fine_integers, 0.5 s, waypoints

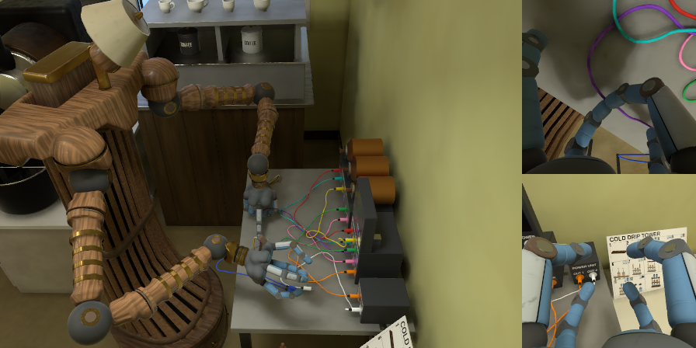R 770 -241 247, 98 3 -18, -11 -71 -70, 76, tips 0 -48 179, 48 0 179, 0 47 179, -48 0 179. L 495 161 35, 0 0 -100, 97 25 0, 0, tips 0 7 162, 116 0 177, 0 -8 162, -115 0 177. Base. Camera 950 -1030 1328, -27 72 -64, 95 31 -5
77029,-24124,24699,-19371,7733,-16008,7564,0,-4777,17862,4809,6,17906,-30,4747,17883,-4793,38,17860,49523,16140,3457,19219,24796,-40,0,0,670,16189,11575,13,17672,-18,-779,16206,-11544,2,17676,0,0,0

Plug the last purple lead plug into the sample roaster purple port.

77107,-24191,24629,-19366,7746,-16006,7582,0,-4761,17858,4963,-4,17868,-46,4736,17872,-4822,61,17864,48572,18478,1782,19036,24981,27,8,0,-1616,13808,11648,13,17728,-18,2653,12309,-11508,2,17691,52,21,9
